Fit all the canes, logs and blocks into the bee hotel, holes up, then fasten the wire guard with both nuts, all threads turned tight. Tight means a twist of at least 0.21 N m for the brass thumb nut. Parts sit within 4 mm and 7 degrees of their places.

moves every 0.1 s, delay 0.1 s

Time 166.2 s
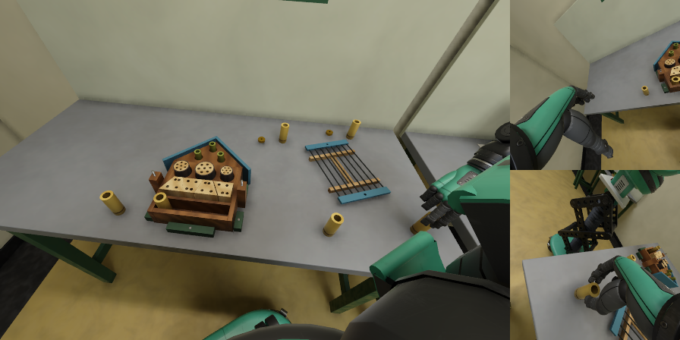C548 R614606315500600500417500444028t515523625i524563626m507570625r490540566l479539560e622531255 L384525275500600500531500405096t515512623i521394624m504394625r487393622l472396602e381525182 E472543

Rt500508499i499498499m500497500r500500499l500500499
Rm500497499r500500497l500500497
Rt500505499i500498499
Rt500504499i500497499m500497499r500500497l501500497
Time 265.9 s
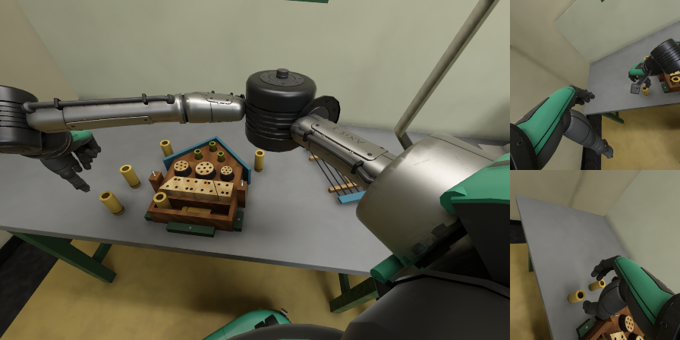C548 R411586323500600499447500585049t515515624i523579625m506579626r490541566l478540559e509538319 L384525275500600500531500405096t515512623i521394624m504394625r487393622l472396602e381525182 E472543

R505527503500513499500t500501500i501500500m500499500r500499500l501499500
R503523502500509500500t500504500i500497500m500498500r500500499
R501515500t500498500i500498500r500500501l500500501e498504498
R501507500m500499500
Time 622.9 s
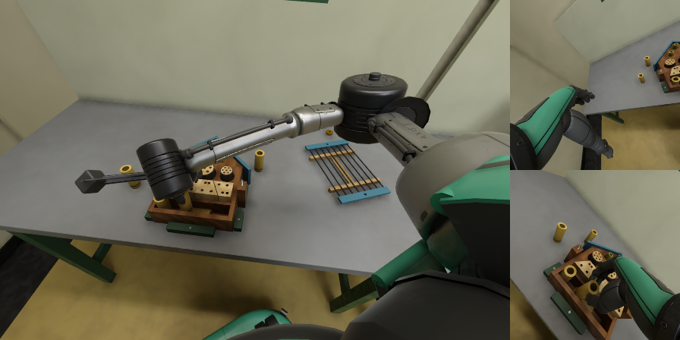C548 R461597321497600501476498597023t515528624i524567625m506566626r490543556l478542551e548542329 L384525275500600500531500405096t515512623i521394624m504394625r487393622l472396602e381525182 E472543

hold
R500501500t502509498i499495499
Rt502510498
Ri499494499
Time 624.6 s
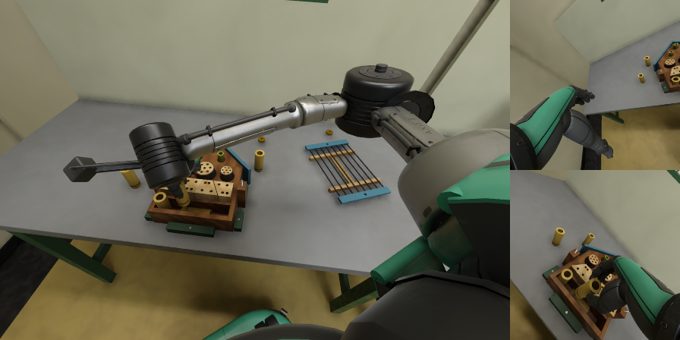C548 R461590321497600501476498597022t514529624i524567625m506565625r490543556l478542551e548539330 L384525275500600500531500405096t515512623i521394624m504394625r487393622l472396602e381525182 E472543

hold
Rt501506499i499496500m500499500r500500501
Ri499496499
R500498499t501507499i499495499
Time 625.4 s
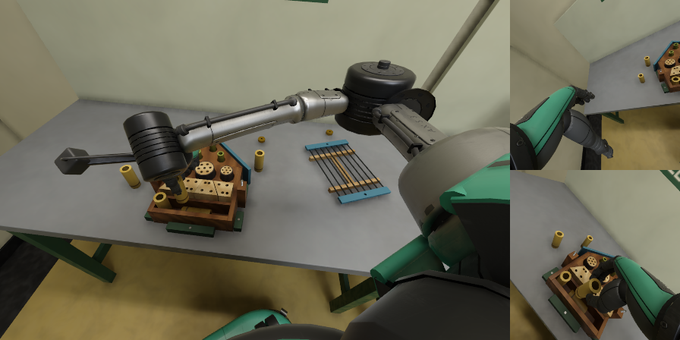C548 R461585321497600501476498597023t515528624i523568626m506565625r490542557l478541552e548538330 L384525275500600500531500405096t515512623i521394624m504394625r487393622l472396602e381525182 E472543

R453472503r500499502l500500502e456486496
R439485504t501504499i499496499e445490491
R432495504499500500500t501507498i499495499m500498500e440494485
R431501504t501510498i499494499m500497500r499501498l500500499e441498480
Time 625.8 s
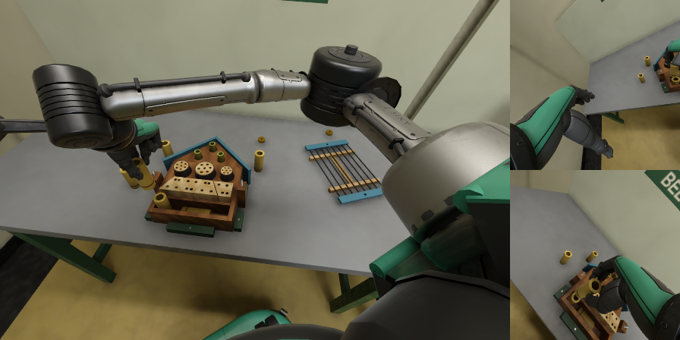C548 R441576323498600501476499597024t515528624i524568625m506565625r490541560l478541554e532533328 L384525275500600500531500405096t515512623i521394624m504394625r487393622l472396602e381525182 E472543

R434510504t501512497i499493498m500496499l500501498e444502475
R441522504500500501500r500501497e450508473
R462540503t501510497r500501498l500501498e469517480
R484556502t501509498i499494499m500497499e487526489
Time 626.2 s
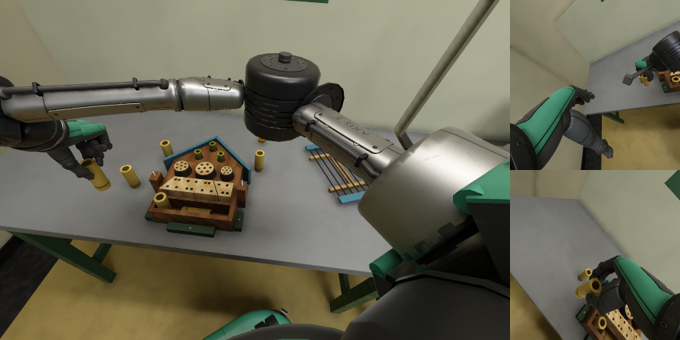C548 R415581324498600499476500597022t515529624i524568625m506565625r490542557l478542552e509533319 L384525275500600500531500405096t515512623i521394624m504394625r487393622l472396602e381525182 E472543

R497556502t501508498
R501547501
R501531500m500498499e501523496
R501518499t501507498e501518497
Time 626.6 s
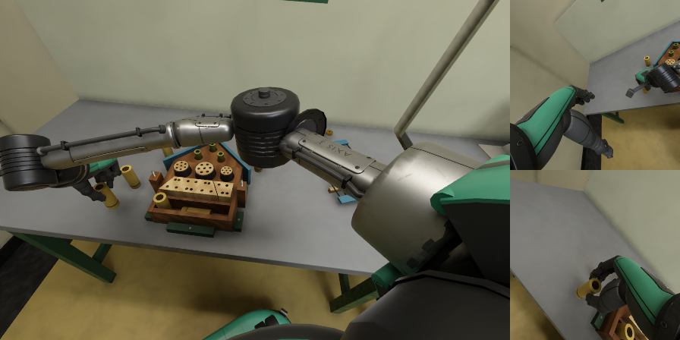C548 R413602324497600499476500597023t515529624i524568625m506565625r490543556l478542551e505543315 L384525275500600500531500405096t515512623i521394624m504394625r487393622l472396602e381525182 E472543

R500509500i499495498
Rt501507499i499495499
R501502501t501505499i499496499m500499500
Rt501507499i499495499r500500501l501499501
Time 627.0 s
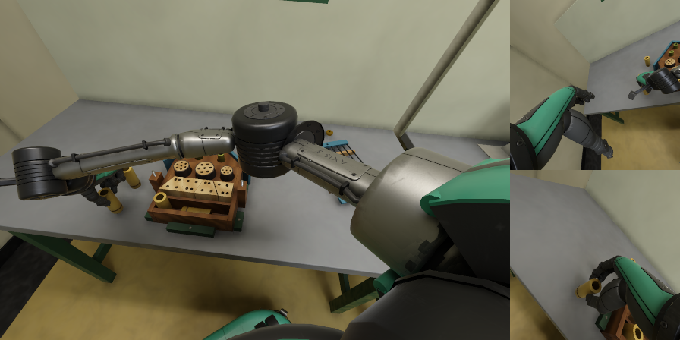C548 R413606324497600500476500597023t515528624i523568625m506565625r490543556l478542551e505548314 L384525275500600500531500405096t515512623i521394624m504394625r487393622l472396602e381525182 E472543

hold
hold
R500502500t501506499i500496499
R500505500t501505499
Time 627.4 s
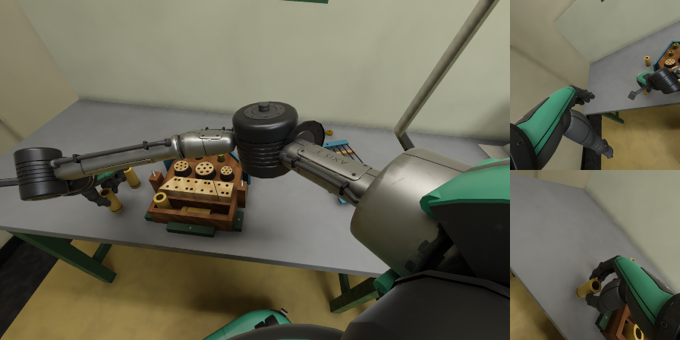C548 R413606325497600500476500597023t515528624i523568625m506565626r490543557l478541552e506548314 L384525275500600500531500405096t515512623i521394624m504394625r487393622l472396602e381525182 E472543

R500506500t501504499r500499501l500500501
R500504500
R500503499t500504499i499497499r500499502l500499502
Rm501500500
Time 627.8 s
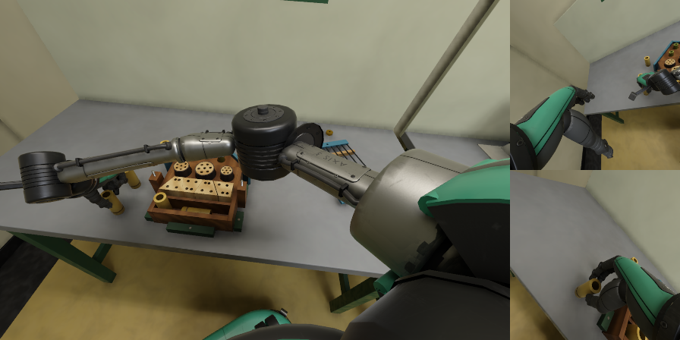C548 R413608325497600500476500597024t515528624i524568625m506565626r490542558l478541553e505549314 L384525275500600500531500405096t515512623i521394624m504394625r487393622l472396602e381525182 E472543

hold
Rt501505499m500499500
R500500500500500499500i499496499m500498499
Rt501506498r500500499l501500499
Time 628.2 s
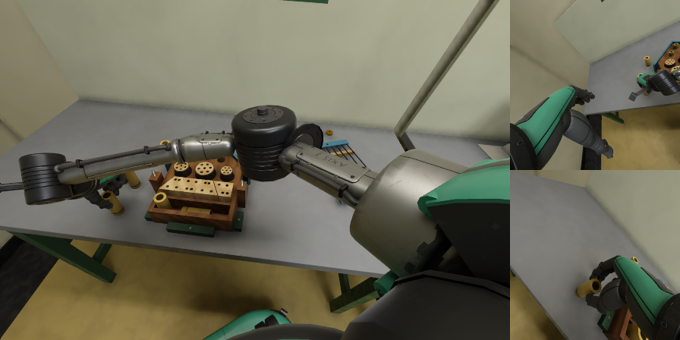C548 R413608324497600500476500597024t515528624i523568625m506566626r490541560l478540554e505549314 L384525275500600500531500405096t515512623i521394624m504394625r487393622l472396602e381525182 E472543

hold
Rt500505499i500497500m500499500
Rt500501500i500499500l500500501
Rt500499501i500501500m500501500r500500501
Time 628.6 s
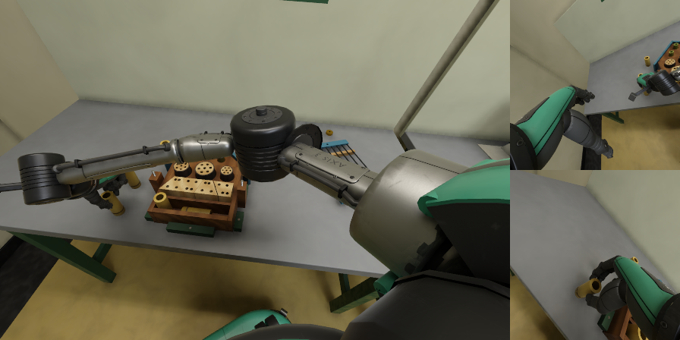C548 R413609324498600500476500597024t515528624i523568625m507566626r490541559l479540554e505549313 L384525275500600500531500405096t515512623i521394624m504394625r487393622l472396602e381525182 E472543

Rt500498501m500501500
Rt500498500i500502500m500502500
Rt500498500i500503500m500503500
Rt500494500i500506500m500507500r500500501
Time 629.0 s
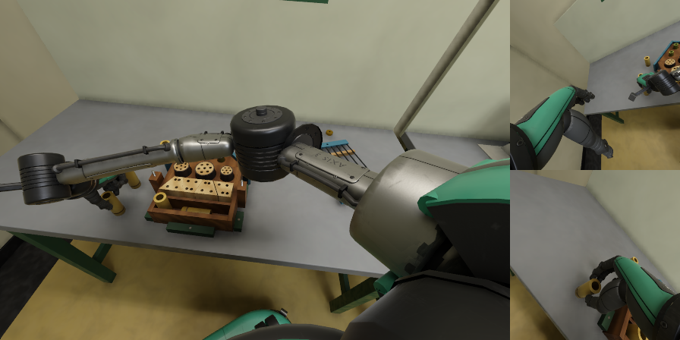C548 R413608324498600500476500597028t515526625i523570625m507567626r490541560l478540555e505549313 L384525275500600500531500405096t515512623i521394624m504394625r487393622l472396602e381525182 E472543

Rt500489500i500511500m500512500r500500502l500500502
Rt500490500r500500503
Ri500504500r500500503
Rl500500502
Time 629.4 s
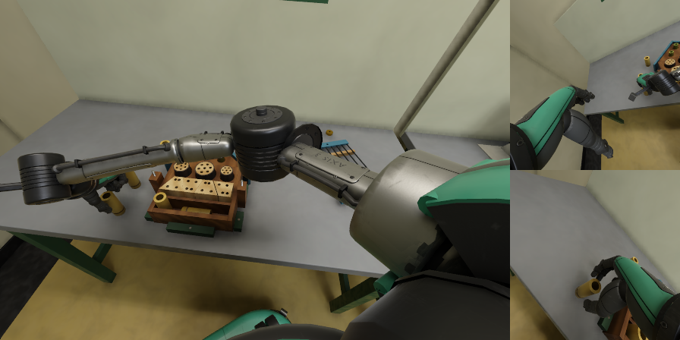C548 R413608324498600500476500597049t515515625i523580625m507579626r490541562l478540556e505549313 L384525275500600500531500405096t515512623i521394624m504394625r487393622l472396602e381525182 E472543

Rr500500502
Rr500500502
Rl501500501
Rr500499501
Rr500499501
Rl500499501
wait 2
R501492500
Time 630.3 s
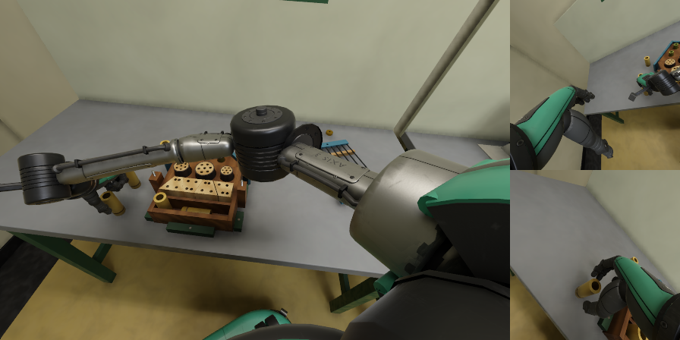C548 R413608324498600500476500597051t515514625i523580625m507580626r490540566l479539559e505549313 L384525275500600500531500405096t515512623i521394624m504394625r487393622l472396602e381525182 E472543

R501483500
R501469500
R501459500
R500456500500500499500
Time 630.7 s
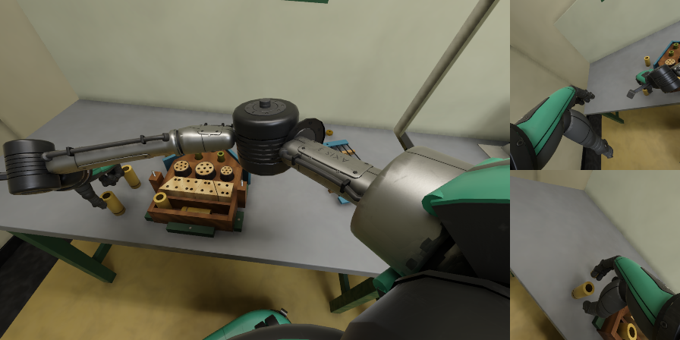C548 R414600324498600500476500597051t515514625i523580625m507580626r490540566l478539559e505547314 L384525275500600500531500405096t515512623i521394624m504394625r487393622l472396602e381525182 E472543

R500461500e497479502
R500472499500500498500
R500483500
R500493500
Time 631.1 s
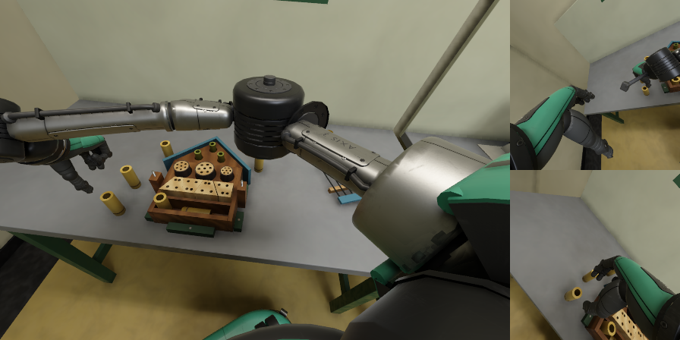C547 R414586324500600500476500597051t515514625i523580625m507580626r490540566l478539559e505539316 L384525275500600500531500405096t515512623i521394624m504394625r487393622l472396602e381525182 E472543

hold
hold
hold
R499506499t501501500m500499500
R498514499t501506499i500498500m500497499r500500499l500500499
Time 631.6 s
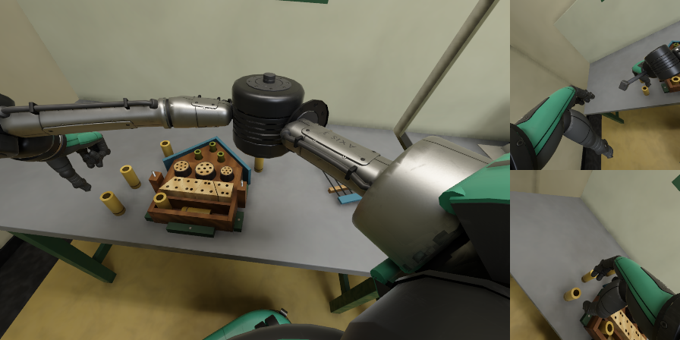C548 R414585325500600500476500597051t515514625i523580625m507580626r490540566l478539559e505538315 L384525275500600500531500405096t515512623i521394624m504394625r487393622l472396602e381525182 E472543

R497523500t500502500m500497500r499500500l501500500
R498527500t500502500m500498500
R499523500t500506500i500496500m500496500r500500499l500500499
R500514500t500501500i500499500m500499500r501500500l500500501
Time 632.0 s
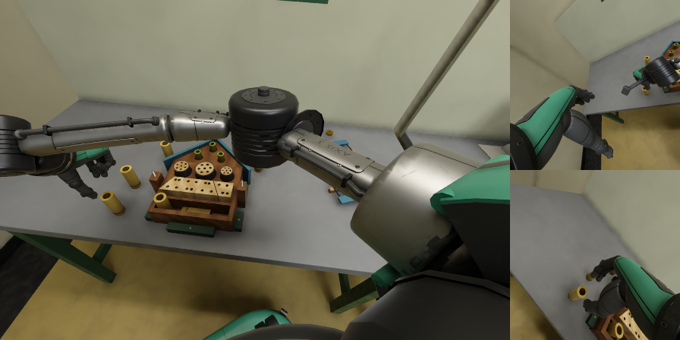C548 R413594324500600500476500597045t515517624i523578625m507577625r490540566l479539559e504542314 L384525275500600500531500405096t515512623i521394624m504394625r487393622l472396602e381525182 E472543

R500506500i500499500
R500503499r500500501l500500501
hold
hold
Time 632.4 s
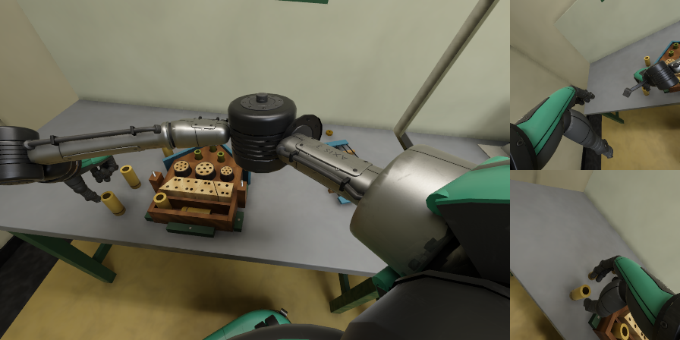C547 R412597324500600500476500597043t515518624i523576625m507576625r490540566l479539560e504544314 L384525275500600500531500405096t515512623i521394624m504394625r487393622l472396602e381525182 E472543

hold
R501506500t500503500i500499500m500499500
R501512500501500500500t500507499i500497500m500496499r500500498l501500498
R501518500t500503500i500496500m500497500r500501500l501500500
R500518500t500504500i500498500m500498500r500500499l501500500
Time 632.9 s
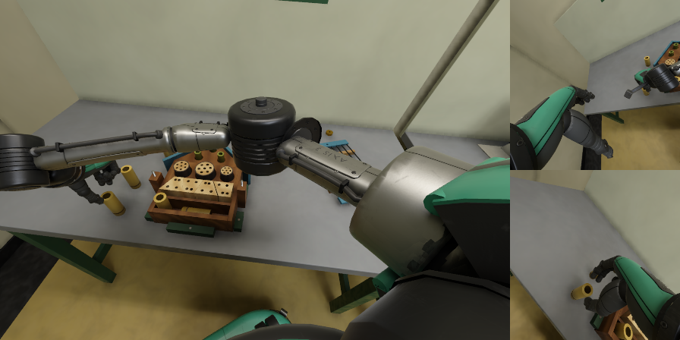C547 R413600324500600501476499597037t515522624i523574625m507573625r490540565l479539559e504546313 L384525275500600500531500405096t515512623i521394624m504394625r487393622l472396602e381525182 E472543

R500515500t500500501i500498500m500499500r500500501l500500501e499504499
R500509500t500502500m500499500
R500503500t500507498i500495499m500496499r500500499l500500499
R500501500t500502499i500499500m500499500r500500501l500501500
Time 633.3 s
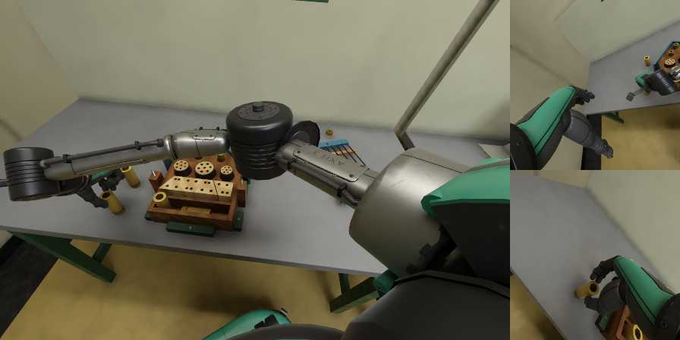C548 R413605324500600501476499597033t515524625i523572625m507572625r490540566l479539560e504547313 L384525275500600500531500405096t515512623i521394624m504394625r487393622l472396602e381525182 E472543

Rt500501500i500498500m500498500l501500500
Rt500501501i500497501m500496501r500500501l500500501
Ri500496500
Rt500501500i500499500m500499500
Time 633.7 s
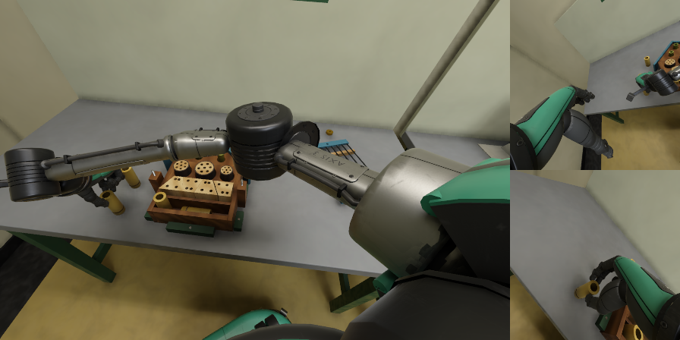C548 R413606324500600501476499597026t515527624i523568626m507568625r490540566l479539560e503547313 L384525275500600500531500405096t515512623i521394624m504394625r487393622l472396602e381525182 E472543

Rt500506499i500497499m500498499r500500498l500500498
Rt501512497i500495499m500496498r500500497
Rt501513496i499494498m499494497r500500497l501500497
Rt501513496i499492498m499493497r500500497l501501497
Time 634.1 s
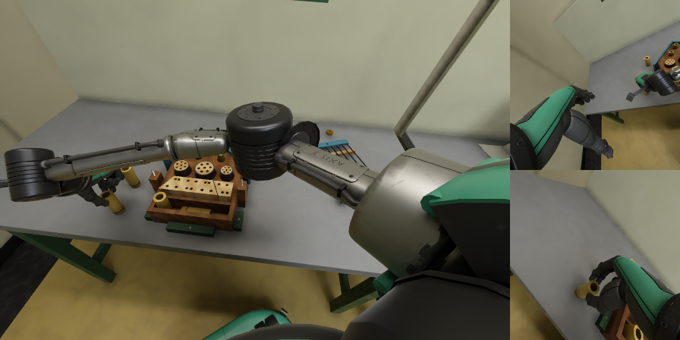C548 R413606324500600501476499597023t515529624i524567625m507567625r490540564l479539558e503547313 L384525275500600500531500405096t515512623i521394624m504394625r487393622l472396602e381525182 E472543

Rt501512497m500493498r500500497
Rr500500497l500500498
Rr500500497l500500498
hold
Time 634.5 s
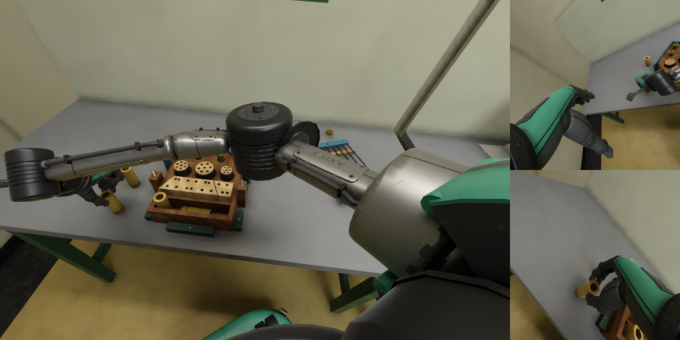C548 R413606324500600501476499597023t515529624i524566625m506566625r490540561l479540555e503547313 L384525275500600500531500405096t515512623i521394624m504394625r487393622l472396602e381525182 E472543

Ri499494499m500495499r500501497l500501498
Rt501511497l500501498
Rl500501498
R500499500t501508498i499495499m500496499r499501498l500501498
R500494500i499496499
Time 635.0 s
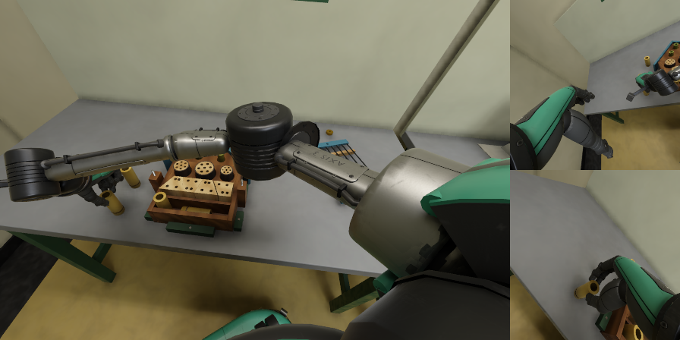C548 R413606324500600501476499597023t515529624i524567626m507566625r491541558l478541552e503547313 L384525275500600500531500405096t515512623i521394624m504394625r487393622l472396602e381525182 E472543

R501485500t501507499m500497499r499501499
R501470500t501506499r500502500
R501456499l500500501
R504444499t500506499i499497499m500498499r500501501e503472507
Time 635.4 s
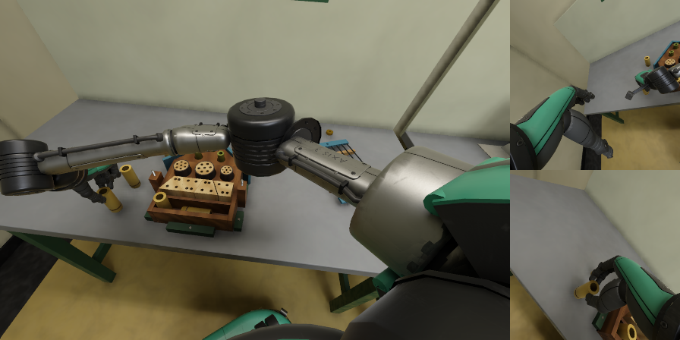C548 R413600324500600501476499597023t515528624i524567626m507566625r490542556l478542551e504545313 L384525275500600500531500405096t515512623i521394624m504394625r487393622l472396602e381525182 E472543

R511440499t500505499r500499501e507462510
R531452498r500499502l501499501e524467519
R552471497l501499501e544482527
R565488497t500506498e554496528
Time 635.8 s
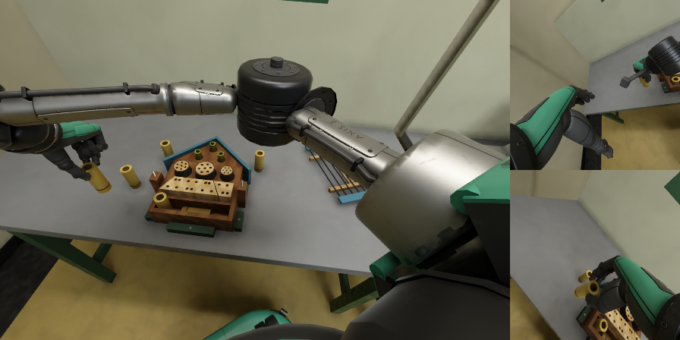C547 R418578324499600501476499597024t515528624i523567625m507567625r490542558l478541552e509533318 L384525275500600500531500405096t515512623i521394624m504394625r487393622l472396602e381525182 E472543

R568496497t500507498e556502523
R567502496i500496499m500497499r500500499e558504518
R564505495t501509498i500495499m500496499l500501499e555504512
R554511496t501510498i499494499r500501498e548506507
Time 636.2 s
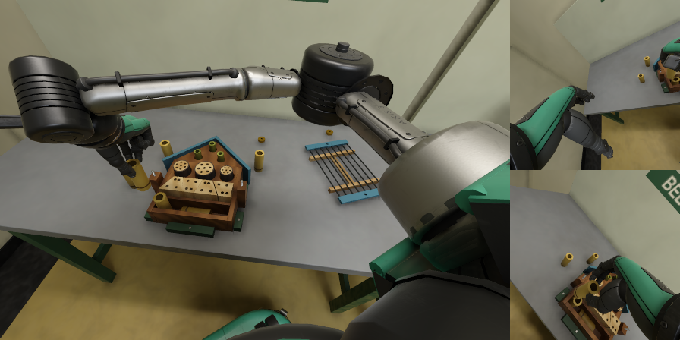C548 R444575322499600501476499597024t515528624i524567625m507567625r490542558l479541553e531532328 L384525275500600500531500405096t515512623i521394624m504394625r487393622l472396602e381525182 E472543

R541516497m500495499l500501499
R523516499
R510513499t501509498i499495499m500496499l500500499
R502508500t501507498i500496499m500497499
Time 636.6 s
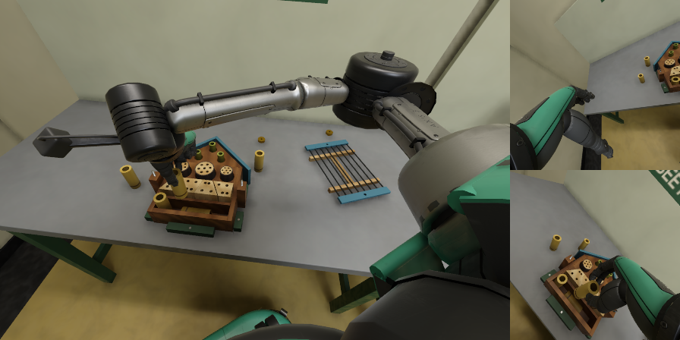C548 R462580321499600501476499597023t515528624i523567626m507566626r490543557l478542552e547535330 L384525275500600500531500405096t515512623i521394624m504394625r487393622l472396602e381525182 E472543

R501504500t501506499i500497499m500498499l501500500
R501501500t501504499r500500501l501499501
R501501499i499498499r500499502l501499502
Rm500498499
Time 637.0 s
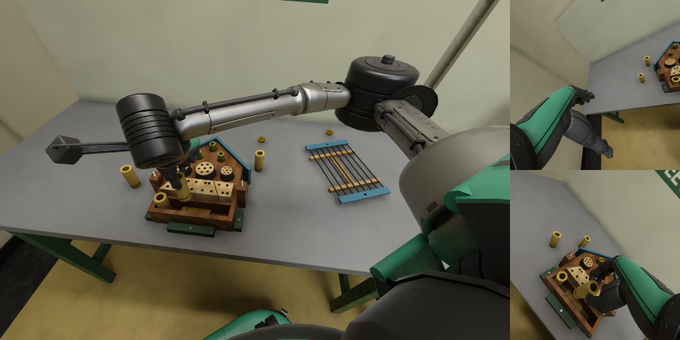C548 R463582321500600500476500597024t515528624i524567625m507567625r490543557l478541551e548536330 L384525275500600500531500405096t515512623i521394624m504394625r487393622l472396602e381525182 E472543

R500500500t500506498i499497499
Rt500509498i499495499m500497499
Rt500511497i499494499m500496498r500501499l500501499
R500500500t501513497i499493499m500494498r500501498
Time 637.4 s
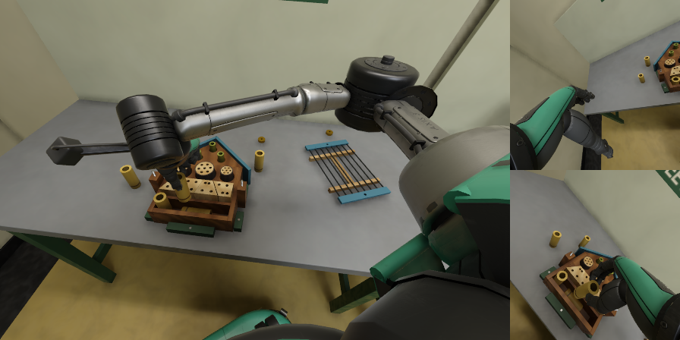C548 R463583321500600500476500597024t515528624i523567625m507567625r490542558l479541553e548536330 L384525275500600500531500405096t515512623i521394624m504394625r487393622l472396602e381525182 E472543

R500503500500500499500
R499506500499500498500l500500499
R499509500t501511497i499494498m500495498
R500512500t501509498i499495499m500496499r499500499
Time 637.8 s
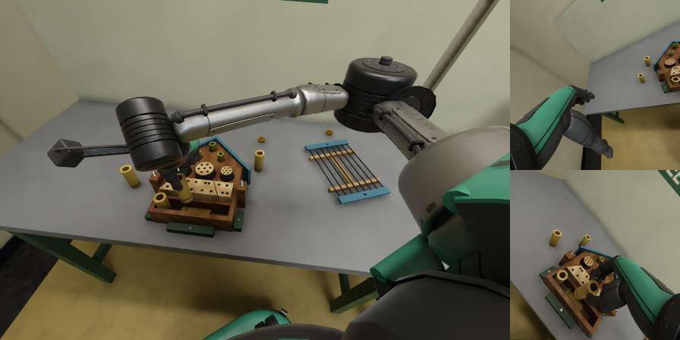C548 R462584321501600500476500597023t515529624i523567626m507566625r490543557l478542552e547537330 L384525275500600500531500405096t515512623i521394624m504394625r487393622l472396602e381525182 E472543

R499513500t501508498
R498511500t501507498m500497499
R497507500i500496499
R498504500t501506499
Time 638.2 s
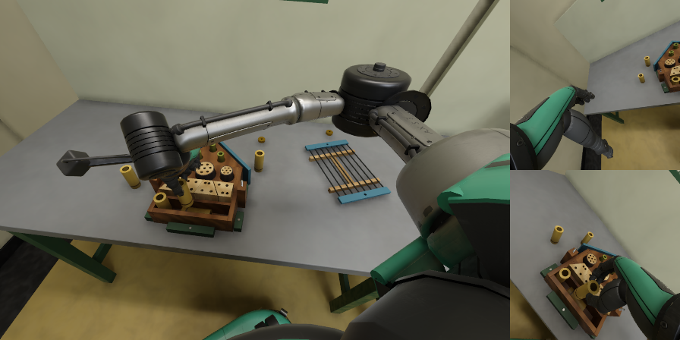C548 R462589321502600499476501597023t515529624i523567626m507567625r489543556l478541551e546539330 L384525275500600500531500405096t515512623i521394624m504394625r487393622l472396602e381525182 E472543

hold
R500501500t500507498
hold
hold
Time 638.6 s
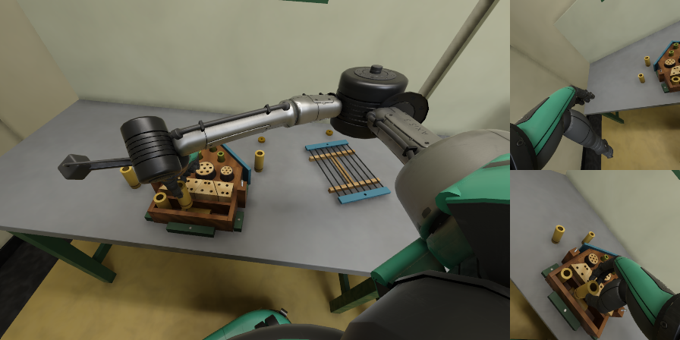C548 R461590321502600500476501597024t515528624i524567626m507566625r489543556l478541551e546539330 L384525275500600500531500405096t515512623i521394624m504394625r487393622l472396602e381525182 E472543

Rt501508498
Rt501510498i499495499m500496499
Rt501511498
R501500500501500502500
R501502499501500504500t501509498
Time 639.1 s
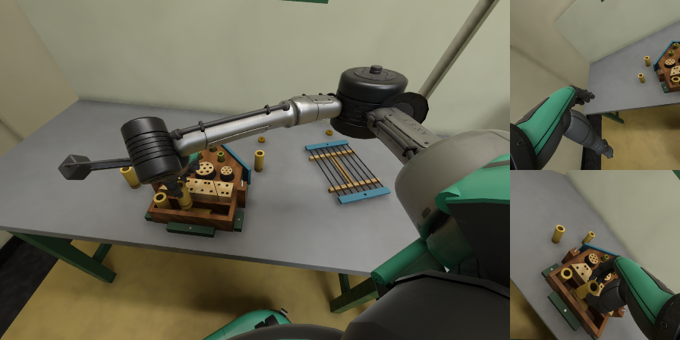C548 R461590321502600499476501597023t515529624i524567626m507567625r489543556l478541551e546540330 L384525275500600500531500405096t515512623i521394624m504394625r487393622l472396602e381525182 E472543

R501505499501500504500t501507498i499495499m500496499
R501507500t501506499i499496499m500497499
R500508500t501505499i499497499m500498499r500500501l501500501
R500507500t501504499e499500500
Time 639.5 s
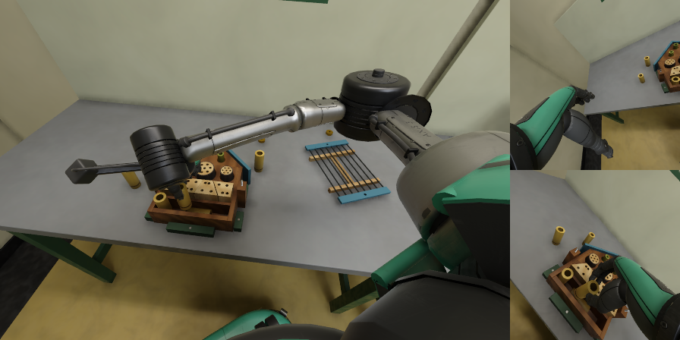C548 R461592321497600501476499597023t515528624i524567626m507567625r489543556l478541551e548541330 L384525275500600500531500405096t515512623i521394624m504394625r487393622l472396602e381525182 E472543

R500504500r500499502l501499502
hold
Rt500508498i500496499m500497499
Rt500509498i500495499r500501499l500501499
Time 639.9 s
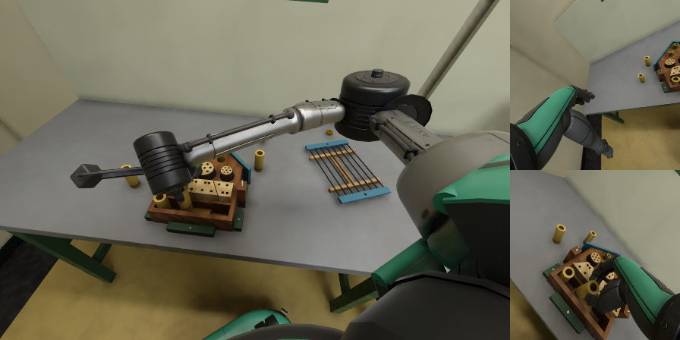C548 R461594321497600501476499597024t516528624i523567625m507567625r490542558l479541553e548541330 L384525275500600500531500405096t515512623i521394624m504394625r487393622l472396602e381525182 E472543

Rt500510498r500501498
R500500500t501509498i499495499m500496499
R500501500l500500499
R500504500t501507498
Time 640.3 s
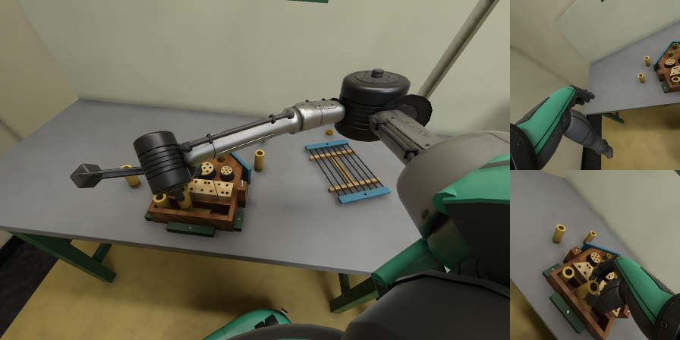C548 R461594321497600501476499597023t515529624i524567626m507567625r490543557l478541552e548541330 L384525275500600500531500405096t515512623i521394624m504394625r487393622l472396602e381525182 E472543

R500509500m500497499
R500513500t501506498i499496499
R500515499
R500511499t501507498
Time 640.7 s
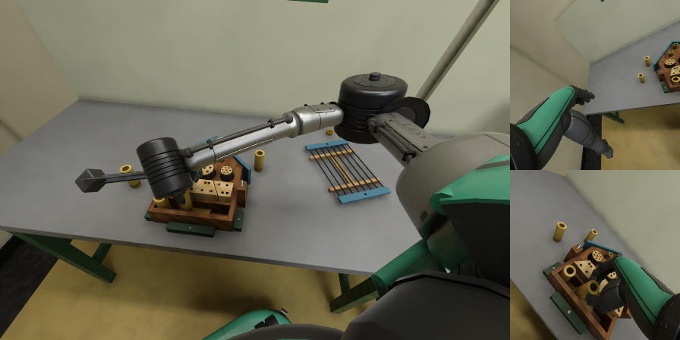C548 R461597321497600501476499597023t515528624i524567625m507566625r490543557l478541551e548542329 L384525275500600500531500405096t515512623i521394624m504394625r487393622l472396602e381525182 E472543

Rt501510498i499494499m499496499
Rt501513497i499493498m499495499
Rt501514497i499492498
Rt502513497
R501501500t502511497i499493498r500501499
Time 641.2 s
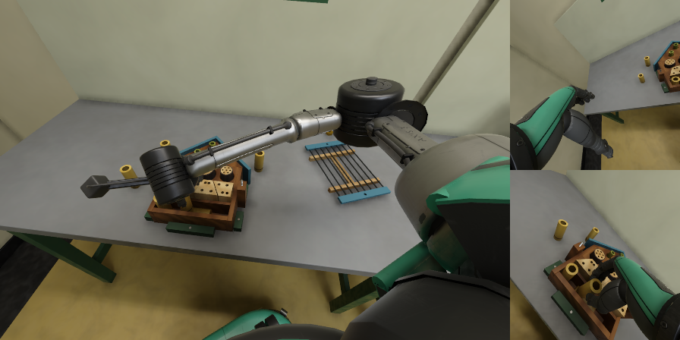C548 R461599321497600501476498597022t515529624i524567625m506566625r490543557l478541551e548544329 L384525275500600500531500405096t515512623i521394624m504394625r487393622l472396602e381525182 E472543

R501500500t501509498i499495499m500497499
R501496500t501508498
R500490500t501507498m501498499
R500482500
R500478499e500487502
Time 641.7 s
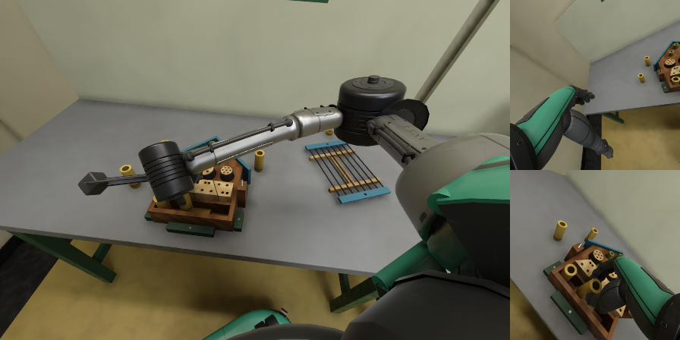C548 R461597321497600501476499597023t515529624i523568626m506566625r490543556l478541551e548543329 L384525275500600500531500405096t515512623i521394624m504394625r487393622l472396602e381525182 E472543

R500482500e499489501
R500489500t501509498m500497499
R500495500i499494499
R500497500
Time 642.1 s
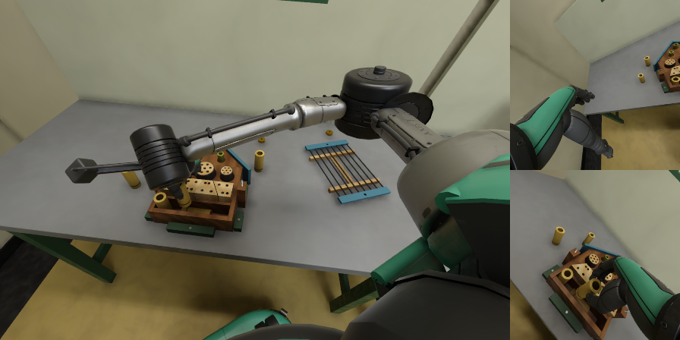C547 R461591321497600501476499597023t515529624i523568626m507566625r490543556l478541551e548540330 L384525275500600500531500405096t515512623i521394624m504394625r487393622l472396602e381525182 E472543

hold
hold
hold
R500492500t500507498
R499483500i499495498m500498499
